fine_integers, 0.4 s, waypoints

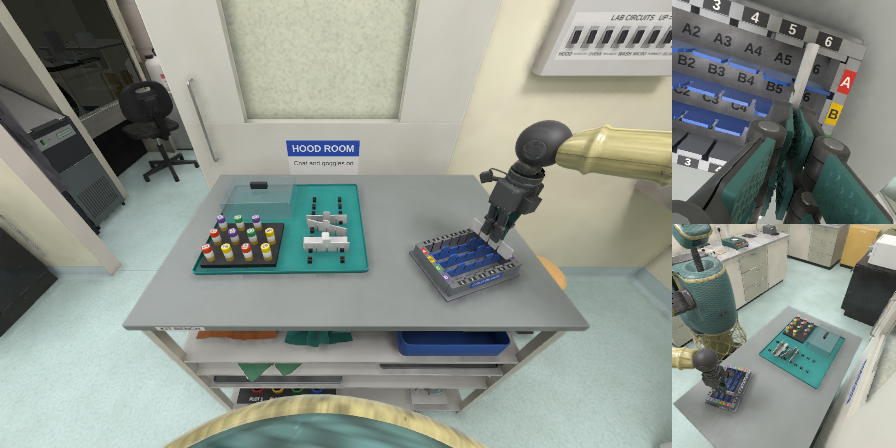R 672 -290 110, 0 0 -100, 51 -86 0, 2. Head 11 42. Camera 133 15 553, 73 14 -66, 19 -98 0
67193,-29044,10976,30273,8332,73,217,1868,7257

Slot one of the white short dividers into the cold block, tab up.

67232,-29156,9982,30274,8335,72,0,1882,7263
